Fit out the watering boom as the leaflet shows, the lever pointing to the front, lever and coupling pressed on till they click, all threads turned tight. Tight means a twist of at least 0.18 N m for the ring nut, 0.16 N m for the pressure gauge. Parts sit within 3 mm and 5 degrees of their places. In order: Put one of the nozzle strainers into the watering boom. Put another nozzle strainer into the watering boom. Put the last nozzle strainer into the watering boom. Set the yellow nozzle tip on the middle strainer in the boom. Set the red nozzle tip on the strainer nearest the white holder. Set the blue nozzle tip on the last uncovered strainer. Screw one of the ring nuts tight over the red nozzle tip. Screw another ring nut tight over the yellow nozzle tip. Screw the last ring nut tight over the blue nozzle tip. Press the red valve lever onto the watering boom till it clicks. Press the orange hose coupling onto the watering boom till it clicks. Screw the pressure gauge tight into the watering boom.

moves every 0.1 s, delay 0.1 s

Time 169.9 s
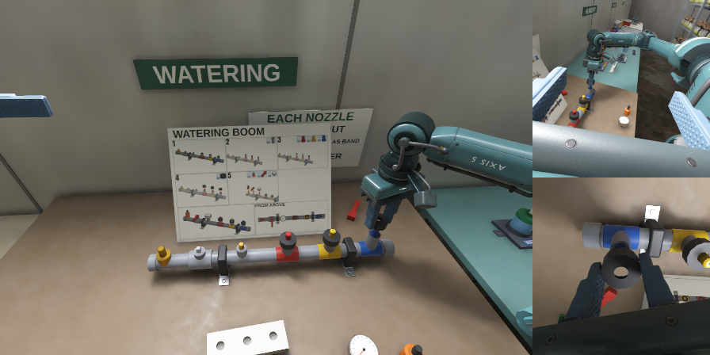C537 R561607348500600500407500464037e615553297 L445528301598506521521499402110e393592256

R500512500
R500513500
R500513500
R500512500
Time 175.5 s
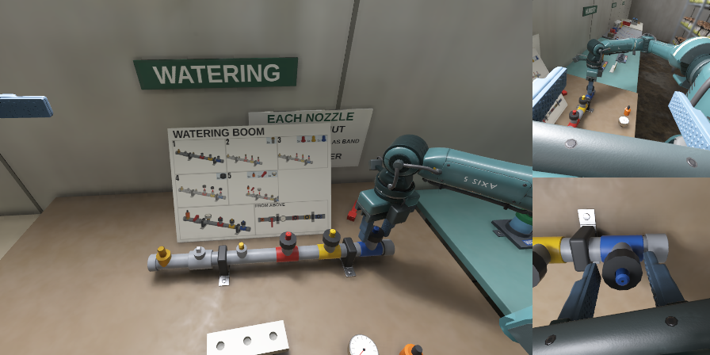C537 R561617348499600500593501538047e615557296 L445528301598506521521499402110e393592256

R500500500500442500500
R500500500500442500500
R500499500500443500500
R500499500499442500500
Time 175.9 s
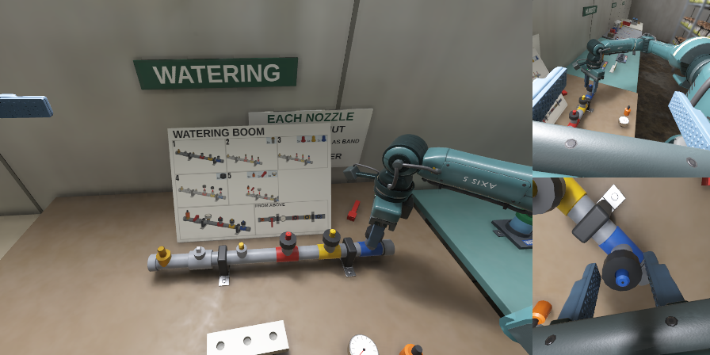C537 R561617348500600500534500594047e615557296 L445528301598506521521499402110e393592256

R500500500499442500500
R500500500500442500500e500496501
R500500500500442500500
R501499500500442500500
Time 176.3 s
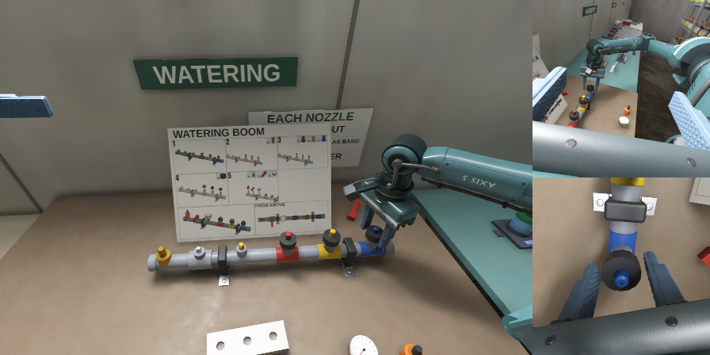C537 R561617348500600500453500588047e615557297 L445528301598506521521499402110e393592256

R500500500499446500500
R500500500499466500500
R500500500500487500500
hold
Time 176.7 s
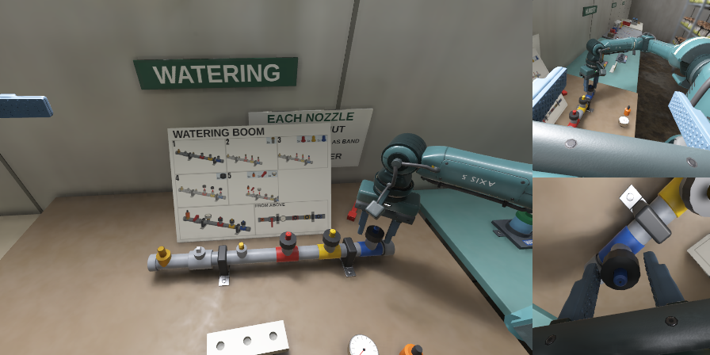C537 R561617348500600499411501545047e615556297 L445528301598506521521499402110e393592256

R500500500500500500500
hold
R500500500500500500486
hold
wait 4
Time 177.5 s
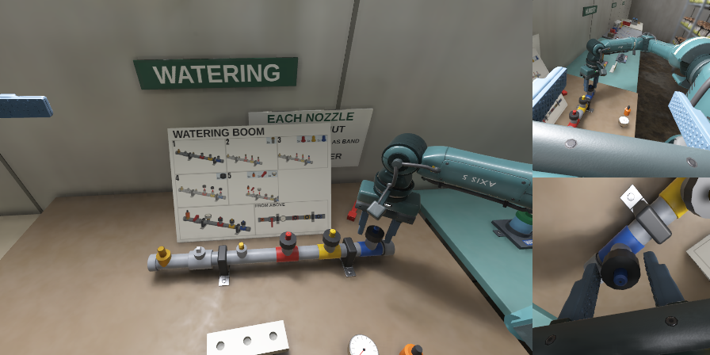C537 R561617348500600500410500545047e615556297 L445528301598506521521499402110e393592256

hold
hold
R500500500500504500500
R499500500500523500495
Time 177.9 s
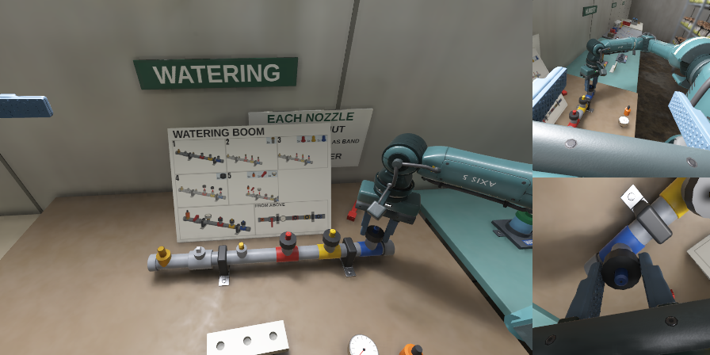C537 R561617348501600500411501546037e615556297 L445528301598506521521499402110e393592256

R499500500500544500500
R499500500500555500500
R500500500501558500500
R500500500501558500500
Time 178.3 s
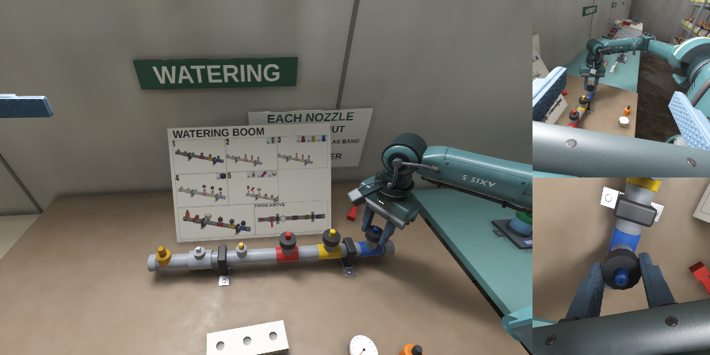C537 R561617348500600499454501589037e615557297 L445528301598506521521499402110e393592256

R500500500501558500500e500498500
R500500500501558500500
R500500500501558500500
R500500500501558500500
